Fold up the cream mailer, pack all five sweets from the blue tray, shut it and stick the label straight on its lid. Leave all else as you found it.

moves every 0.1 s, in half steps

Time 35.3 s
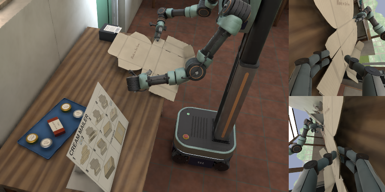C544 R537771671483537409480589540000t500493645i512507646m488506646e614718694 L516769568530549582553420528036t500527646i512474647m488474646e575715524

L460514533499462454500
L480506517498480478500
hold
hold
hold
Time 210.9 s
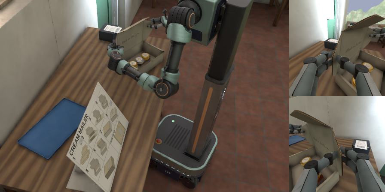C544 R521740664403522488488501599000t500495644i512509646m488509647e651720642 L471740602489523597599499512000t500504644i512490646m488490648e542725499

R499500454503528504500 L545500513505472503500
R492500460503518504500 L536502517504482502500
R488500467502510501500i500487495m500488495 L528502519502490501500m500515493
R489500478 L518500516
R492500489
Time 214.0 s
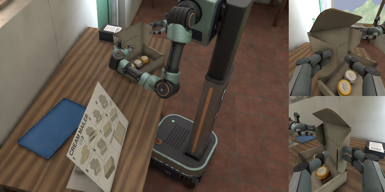C544 R524739651407522470470502595034t500473646i512523646m488524646e651721635 L482739602515522596599498485034t500527646i512478646m488474647e540726501

R538504556500468500500i500499500 L453502457502532501500i500496501
R540502566500458500500i500503501 L442500451500542500500i500496501
R538500574499452502500 L431498450500548500500i500496501
R515496574499456502500 L431498473500544500500i500499500
R488496561499464502500 L436500502500538500500
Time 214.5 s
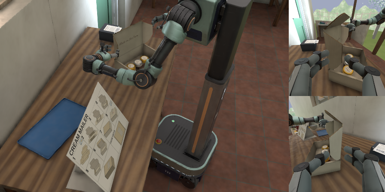C544 R531740668424521439438502578035t500473646i512525647m488526646e648711669 L466740592548521585587499451036t500527646i512474647m488474647e514720509

R472498553499468502500i500501500 L444500520500532500500
R462500541500474500500 L454498532500528500500
R453498529500478500500 L464498542500524500500
R464498513500486500500 L482498534497514501500
L497498514497504501500
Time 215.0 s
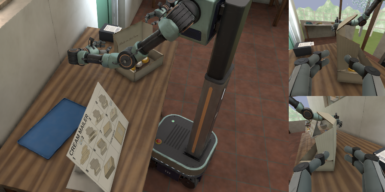C544 R522740677437520425424502565036t500473646i512526647m488526646e623719673 L456740600564521574576498435036t500527646i512474646m488474647e494710534

hold
hold
hold
L500500500500500500500
R497500501
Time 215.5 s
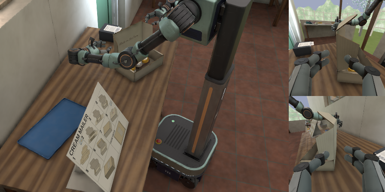C544 R522740676437520425424502565036t500473646i512526647m488526646e623719673 L457740600564521574576498435036t500527646i512474646m488474647e494710534

R497500501
hold
R501498498
hold
hold
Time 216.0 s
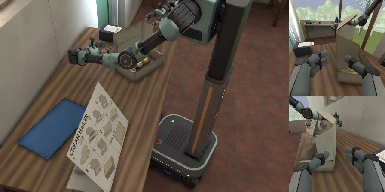C544 R522740676437520425424502565036t500473646i512526647m488526646e623719673 L457740600564521574576498435036t500527646i512474646m488474647e494710534

R481510463497504496500 L496512507496504498500
R465518429496510495500 L497520514496510495500
R477514424 L518512509
R499502438 L542502497
R504494446 L556496500
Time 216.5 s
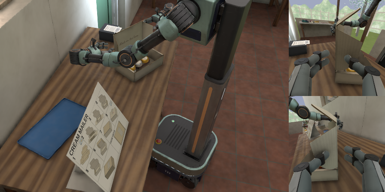C544 R517743662434521428427505568035t500473646i512526647m488526646e623724663 L461743602568521571573495432036t500527646i512474646m488474647e494709537

R492492446500500500500 L556490514
R476492456 L546490529
R467492464 L533490536
R469490465503500504500 L531490532504500502500
R479490462508500506500t500498500 L534492520508500506500
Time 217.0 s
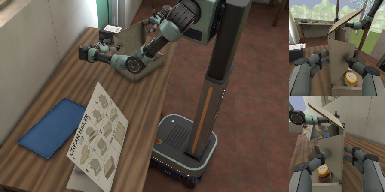C544 R511741651434520428427503568035t500473645i512526647m488526646e619728654 L472741609567521571573497431036t500527646i512474646m488474647e504718536

R493492471508500506500 L528492508t500501500
L515494501
L506498501502500501500
hold
hold
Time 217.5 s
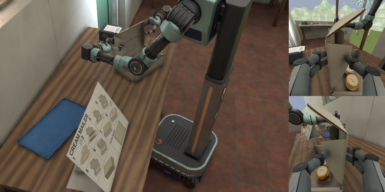C544 R510741649433521428427499568037t500472645i512526647m488526646e618729651 L474740610567521571573501432037t500528646i512473647m488474647e507720535

R518504482514500516500t500501500 L518504482514500516500
R534512466530500534500 L536510467530500534500i500502500
R543518457539500541500 L546518456539500541500
R546524456542500545500t500501500 L546524456544500546500
R540532462542500545500t500502500 L540532462544500546500
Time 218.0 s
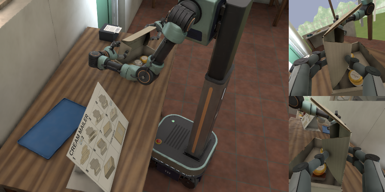C544 R519745640427519434433458562038t500472645i512528647m488526646e630728643 L483744602561519577566542438038t500528646i512472647m488474647e517725523

R534538466542500545500i500498499 L536538467542500545500t500499500i500503500
R528540472538500543500i500497499 L531542471539500541500i500504500
R524536476533500536500 L526538476533500536500t500499499i500504499
R515524485520500522500i500496499 L516524486520500522500i500505499
hold
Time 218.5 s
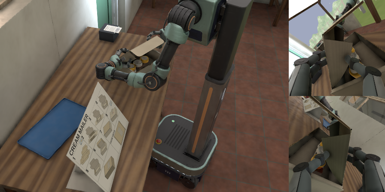C544 R525753635422514439451426546037t500473645i512528647m488527646e638727633 L489753596556514582549574454038t500528645i512473647m488473647e526727515

R500500500502500501500 Lt500498500
Ri500496500m500499501 Lt500499500m500502500
R502498501503496499500i500496500 L499498497i500503499
R502494505515476488500m500499500 L492496485i500501500m500501500
R502490513530456473500i500495499 L482494470t500501500i500499500m500499500
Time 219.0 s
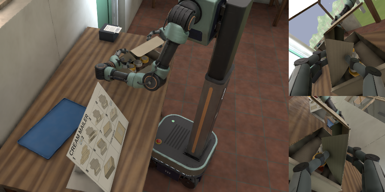C544 R525753636431523432442426534037t500473646i512527647m488526647e636727636 L487752594556514582549574454038t500528645i512472647m488474647e525726514

R501488516537446465500 L471492456t500503500i500497500m500497500
R501490516536448467500 L465484446m500497500
R502492510524466476500i500494499 L470452441492500503500
L483418450483500507500i500498500m500498500
R505498498 L517400477477500510500i500499500
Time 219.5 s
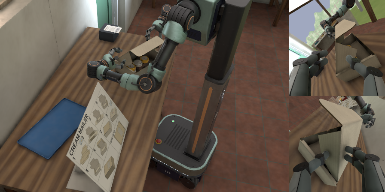C544 R525752638460549423423437500037t500473646i512527647m488526647e619730645 L480741581555523580547571448044t500531645i512469647m488470647e519720501

Rt500502500i500494499 L549404505475498509500
L572428535476498508500i500501499
L585454558480500508500
Ri500493498 L588476569486500506500
L591486573486500504500
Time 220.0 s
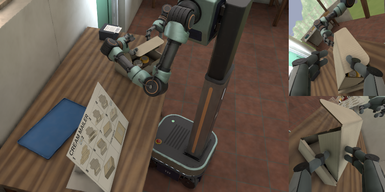C544 R525752638460549423423437500036t500473646i512526647m488526647e619730645 L500728593552541575543563435044t500531645i512470646m488470647e526721497

L587494571488500505500
L579498569489500503500
L554516544492500503500
L527538517
R496492503 L508536497
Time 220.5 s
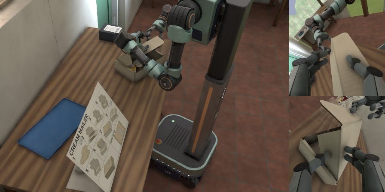C544 R526752639459549423423437500035t500473646i512524646m488526647e619730645 L514733605551548572541559431043t500531645i512470646m488470647e545731521

R488482510
R486482527491512482500i500498500
R491488543477528458500t500501499i500504501
R493496548471540444500i500505501 Lt500502501
R491498543470542441500
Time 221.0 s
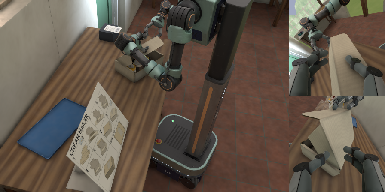C544 R523749648459550424410464526034t500474645i512524646m488526647e616728653 L513734605551548572541559431043t500530645i512470646m488470647e546731520

R488502532470542441500t500499500 Lt500502501
R482504522469540443500
R475510514470542441500
R469512507470542441500
R464516499471542439500
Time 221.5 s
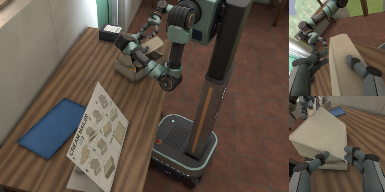C544 R517751653457551425420517557035t500473645i512525646m488526647e610728656 L514734605551548572541560431044t500531646i512470646m488470647e546731520

R460518495472540442500
R453522486470542441500
R449526480472542442500 Lt500502500
R443528475473542440500
R439532470473542440500
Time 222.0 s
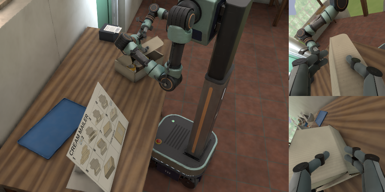C544 R503759648458554427474570567035t500473645i512525646m488526647e596728650 L514734605551548572541560431044t500531646i512470646m488470647e546731520

R435534464472542442500
R431538459472542442500
R424542455472544442500
R425544454473542445500
R458530455480530460500
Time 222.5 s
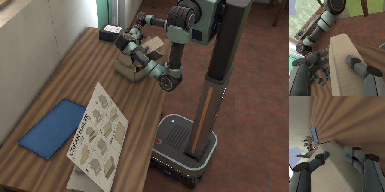C544 R485769638460556428531583547035t500473645i512525646m488526647e578724643 L514734605551548572541560431044t500531646i512470646m488470647e546731520

R503510465
R521500477 Lt500501500
R516498490
R505498498500500500500
hold
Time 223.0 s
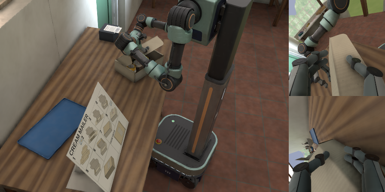C544 R486771633460557428540581542035t500473645i512525646m488526647e579725639 L514734605551548572541560431045t500532645i512470646m488470647e546731520

L500502500
L504520493
L509542487t500499500
L508552489
L502548496t500501500
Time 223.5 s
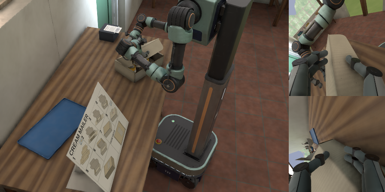C544 R486771633460557428540581542035t500473645i512525646m488526647e579725639 L515742603551547572541560431043t500530645i512470646m488470647e549731518

L498544504
L497544505
R500498500 L502546501503502504500
L506542497505504507500
L508536493505504507500
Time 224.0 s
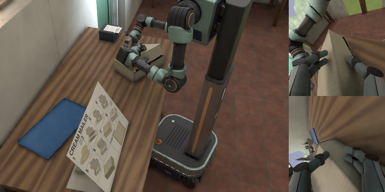C544 R486771634460557428540581542035t500473645i512525646m488526647e579725639 L515753603551547572539562432045t500532645i512470646m488470647e551731518

Rm500501500 L507530495
L506526497t500499501
L506520497
L504512497
Lt500498500m500501499
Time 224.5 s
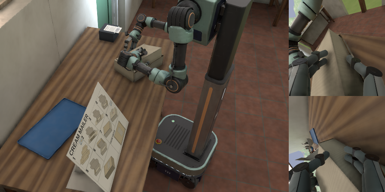C544 R486771633460557428540581542035t500473645i512525646m488526647e579725639 L516759602551547572538563432046t500532646i512470646m488468647e553730517

hold
Lm500503499
Lt500498499
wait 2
L496496491495496493500m500504500
L492496477490490485500t500498500
L496500473490492485500m500505500
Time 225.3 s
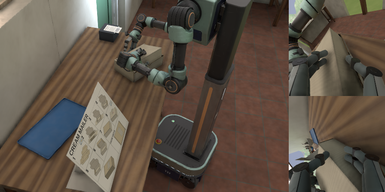C544 R486771634460557428540581542035t500473645i512525646m488526646e579725639 L515759599551547572544557431044t500530645i512470646m488467647e552730515

L510506476t500500501
L516520482t500501500m500507499
L517532484m500508499
L515542490m500509498
L511542492
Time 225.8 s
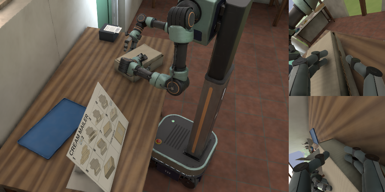C544 R486771633460557428540581542035t500473645i512525646m488526647e579725639 L518766596552547571545556430044t500531645i512470646m488470647e554729511

L506530497
L504512497m500506499
Lm500504499
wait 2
R494492508m500499500 L507476495m500503500
R489490521504502500500t500504499i500497499m500496499 L507454486499494497500m500502500
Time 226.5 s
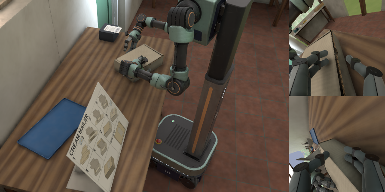C544 R485770634460557428540581542035t500473645i512525646m488526647e578725639 L518767595552547571545555430042t500531645i512470646m488474646e555729510

R503500558528512499500t500509497i500493498m500492498 L487452473499470486500m500498501
R526514593556522498500t500515495i500489497m500489497 L463462463497446471500m500496501
R540518614571524499500t500499501i500501501m500500501 L451468456498430465500
R540514614572522501500t500501501i500499501m500498500 L450470458501428464500
R537508614575520503500t500492503i500505502m500505502 L449470460503426465500
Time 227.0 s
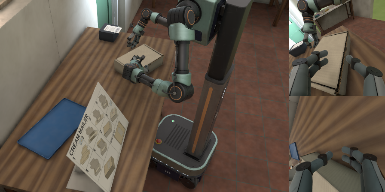C544 R490774658452581467549556567022t500481644i512520645m488519646e587728637 L509757586525540588582539459043t500531645i512470646m488471647e555718485

R534502615579516505500 L446468460503426465500m500499500
R532494612580510506500 L445468458503426465500
R529486603580504506500t500498501 L446468453504426466500
R523480594582498507500 L442466447507426465500
R517474584582494507500 L445466446508430468500
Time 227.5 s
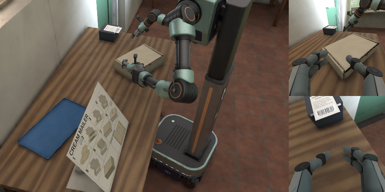C544 R498772687446579530552504585030t500476645i512523646m488523647e597730629 L493749574477537590597509521044t500531645i512470646m488470647e551696463

R510470571580488506500 L466478466506454480500
R504468561579482505500
R497470548580474503500 L498498499
R491472534579470501500
R484474517573466498500
